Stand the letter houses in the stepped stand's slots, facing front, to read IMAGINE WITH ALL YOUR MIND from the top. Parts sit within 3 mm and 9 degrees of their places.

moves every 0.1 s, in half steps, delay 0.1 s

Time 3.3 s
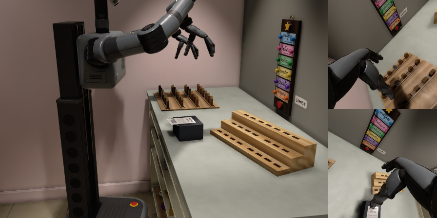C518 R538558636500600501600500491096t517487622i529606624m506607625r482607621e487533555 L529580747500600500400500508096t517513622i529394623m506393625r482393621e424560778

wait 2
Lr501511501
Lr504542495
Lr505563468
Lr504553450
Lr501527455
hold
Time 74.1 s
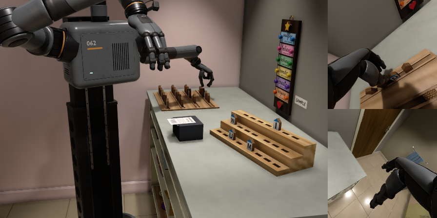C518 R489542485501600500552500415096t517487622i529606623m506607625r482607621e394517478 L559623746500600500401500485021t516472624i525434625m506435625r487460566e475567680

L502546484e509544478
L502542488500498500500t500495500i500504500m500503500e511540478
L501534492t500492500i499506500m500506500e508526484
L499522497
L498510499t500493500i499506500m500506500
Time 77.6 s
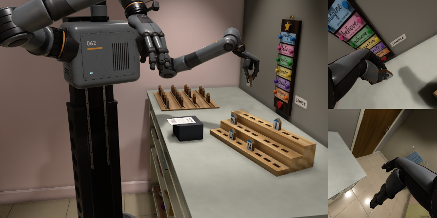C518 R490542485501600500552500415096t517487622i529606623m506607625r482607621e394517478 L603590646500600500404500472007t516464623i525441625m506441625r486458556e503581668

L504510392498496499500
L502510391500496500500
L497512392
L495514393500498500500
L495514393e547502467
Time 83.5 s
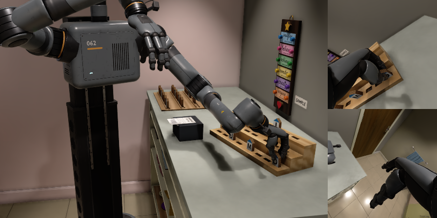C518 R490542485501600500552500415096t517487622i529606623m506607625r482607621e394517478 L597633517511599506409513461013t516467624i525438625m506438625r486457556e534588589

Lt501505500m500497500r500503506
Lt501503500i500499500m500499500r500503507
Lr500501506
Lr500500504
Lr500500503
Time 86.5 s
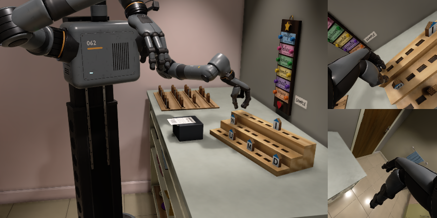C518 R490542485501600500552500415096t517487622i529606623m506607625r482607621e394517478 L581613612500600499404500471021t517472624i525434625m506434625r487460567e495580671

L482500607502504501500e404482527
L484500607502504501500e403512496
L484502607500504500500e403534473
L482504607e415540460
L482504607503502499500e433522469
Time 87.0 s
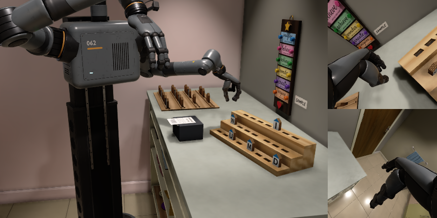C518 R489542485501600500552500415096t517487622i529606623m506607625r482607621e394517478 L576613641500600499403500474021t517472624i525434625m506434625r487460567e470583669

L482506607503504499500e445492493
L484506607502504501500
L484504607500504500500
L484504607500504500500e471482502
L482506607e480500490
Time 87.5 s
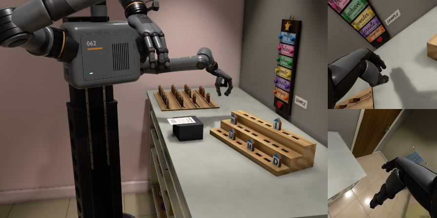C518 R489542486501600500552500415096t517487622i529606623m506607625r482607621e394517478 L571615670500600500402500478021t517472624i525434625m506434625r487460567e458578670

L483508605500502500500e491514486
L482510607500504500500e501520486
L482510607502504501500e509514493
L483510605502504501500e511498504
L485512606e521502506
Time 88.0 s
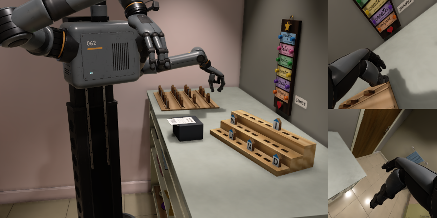C518 R490542485501600500552500415096t517487622i529606623m506607625r482607621e394517478 L567617699500600499402500481021t517472624i525434625m506434625r487460567e459581668

L484514607500504500500e526500510
L482514607e532500512
L485514599503502499500e536500512
L486516585503502499500e534494513
L488512568502502501500e528486515
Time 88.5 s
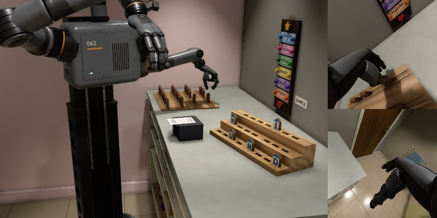C518 R490542485501600500552500415096t517487622i529606623m506607625r482607621e394517478 L562621726500600499401500484021t517472624i525434625m506434625r487460567e467580671

L491508550502502501500
L495506530
L497502514
L499500504
L500500500500500500500
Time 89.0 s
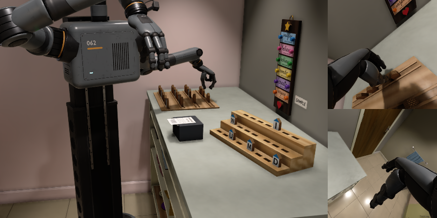C518 R489542485501600500552500415096t517487622i529606623m506607625r482607621e394517478 L561623733500600500401500485021t517472624i525434625m506434625r487460567e471578673

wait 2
L502518490
L504536480
L502544477
L503540482t500495500i500504500m500504500
L502530490t500493500i499506500m500506500
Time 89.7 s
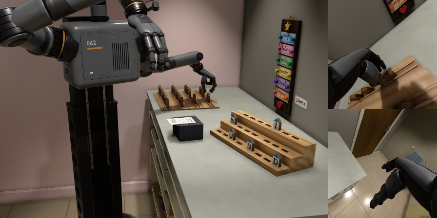C518 R490542485501600500552500415096t517487622i529606623m506607625r482607621e394517478 L561630730500600500401500485021t517472624i525435625m506435625r487460567e470582670

L500522496
L498512499t500494500i499506500m500506500
Lt500499500i499506500m500506500
Lt501490497i500505498m500505498r500500499
Lt502480492i499509496m500508495r500500497
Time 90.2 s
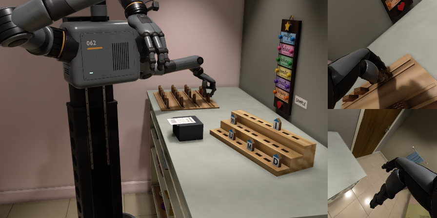C518 R489542485501600500552500415096t517487622i529606623m506607625r482607621e394517478 L562633729500600500401500485009t517468625i524442626m506442626r487460567e470583669

Lt504470487i499511494m500510493
L500498500t503473488r500500497
L502482494t503474489i499514495m500512494r500500497
L504464484500502500500t503475490m500513494r500500497
L510456452500522500500r500500497
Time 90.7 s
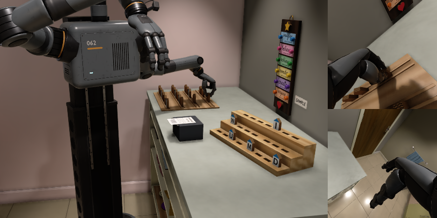C518 R490542485501600500552500415096t517487622i529606623m506607625r482607621e394517478 L562631728500600500401500485007t516464623i525440625m506441624r487460562e469582670

L519460419500544500500
L525466396500560500500r500499497
L529468382500568500500
L529470376500572500500
L530472374500572500500r500499498
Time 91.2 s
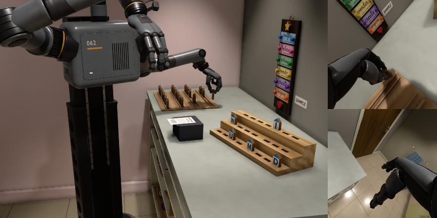C518 R489542485501600500552500415096t517487622i529606623m506607625r482607621e394517478 L568621703500600501405500531007t516464623i525441625m506441624r487459558e469580671

L530474374497572501500
L530476372497574501500
L530476372497574501500
L532478375500572500500
L530478374500572500500
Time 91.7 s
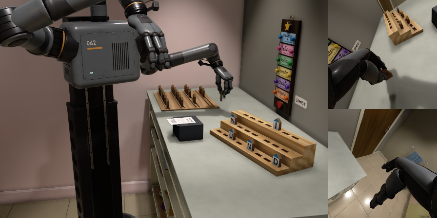C518 R489542485501600500552500415096t517487622i529606623m506607625r482607621e394517478 L576615670500600500444500583007t516464623i525441625m506441624r487458556e481577674

L530478374498572499500
L529480376497570501500
L530480374499572502500
L530480374500570500500
L529480376500570500500
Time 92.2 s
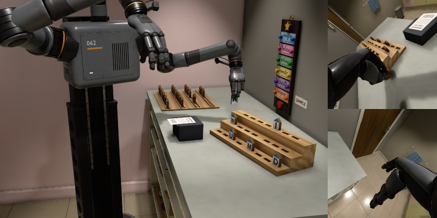C518 R489542485501600500552500415096t517487622i529606623m506607625r482607621e394517478 L584610637499600500508500600007t516464623i525441625m506441624r487458556e506574671

L530480374500572500500e611456462
L530480374500572500500e615432457
L528482373503570499500e614430439
L527482375505568498500e606430421
L523484387509562493500e591436415
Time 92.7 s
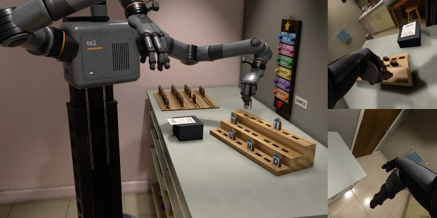C518 R490542486501600500552500415096t517487622i529606623m506607625r482607621e394517478 L592605603500600502568498573007t516464623i525441625m506441624r487458556e537558656

L520486405512552492500e569452417
L512490430510538491500e547468435
L510492452505526491500e527474457
L503496475501514496500
L502498490501506498500
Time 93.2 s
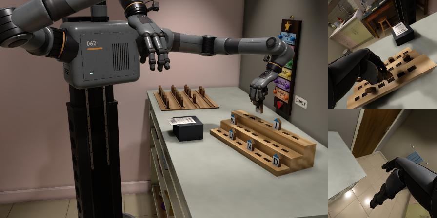C518 R489542485501600500552500415096t517487622i529606623m506607625r482607621e394517478 L596602583509599510590488542007t516464623i525441625m506441624r487458556e549550640

hold
hold
hold
hold
Lt505475489i499515494r500499500
hold
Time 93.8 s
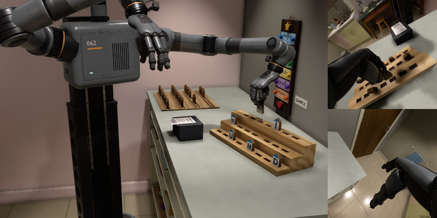C518 R490542485501600500552500415096t517487622i529606623m506607625r482607621e394517478 L596602583509599510591488541007t516464623i525441625m506441624r487458556e549550640

hold
L502524501510504491500
L502548501519506484500
L497548497523506479500
L490532492521504478500
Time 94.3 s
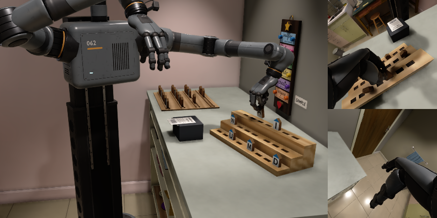C518 R490542485501600500552500415096t517487622i529606623m506607625r482607621e394517478 L597609583519596521590475535007t517464623i525441625m506441624r486457556e549551639

L490518487512502485500
L492512486
L494508489497500501500
L498506495492498505500
L504504506482498512500
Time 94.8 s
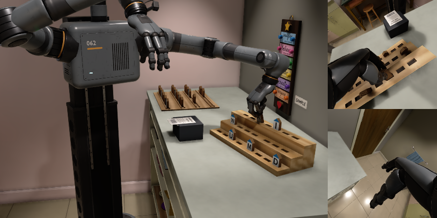C518 R490542485501600500552500415096t517487622i529606623m506607625r482607621e394517478 L595613580523595522589471535007t518464623i525441625m506442624r486457556e549553638

L511504515475498520500
L514506518473498524500t503475490m500511495
L514510518475498525500
L509508510483500515500
hold
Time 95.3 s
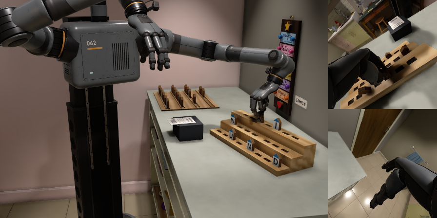C518 R490542485501600500552500415096t517487622i529606623m506607625r482607621e394517478 L598615583506600503592493539007t517464623i525441625m506441625r486457556e548556638

L500500500500500500500
hold
hold
L500500500t502481493i499511496m500509496
Lt501493498i500504499m500503499
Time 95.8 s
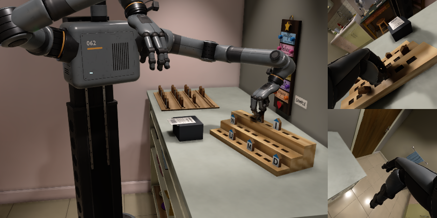C518 R490542485501600500552500415096t517487622i529606623m506607625r482607621e394517478 L598615583506600503592494539007t517464623i525441625m506441625r486457556e548557638

Lt500501500i500499500m500499500
Lt500501500i500499500m500499500
Lt500501500i500498500m500498500
Lt500502500i500498500m500498500
Lt500504500i500496500m500495500r500501502
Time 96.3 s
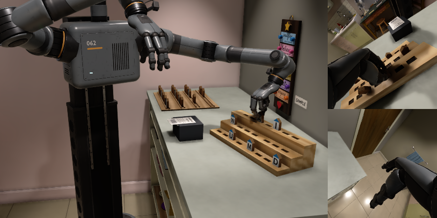C518 R490542485501600500552500415096t517487622i529606623m506607625r482607621e394517478 L598615583506600503592494539012t517467624i525438625m506439625r486457556e548557638

Lt500504500m500496500r500501505
Lm500498500r500503506
Lr500502506
Lr500501505
Lr500500504
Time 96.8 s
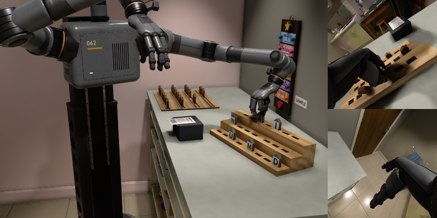C518 R490542485501600500552500415096t517487622i529606623m506607625r482607621e394517478 L598615583506600503592494539019t517471624i525435625m506436625r487460564e548557638

L500498500
L500496500
L500494500
L500486500499500502500
L499474502
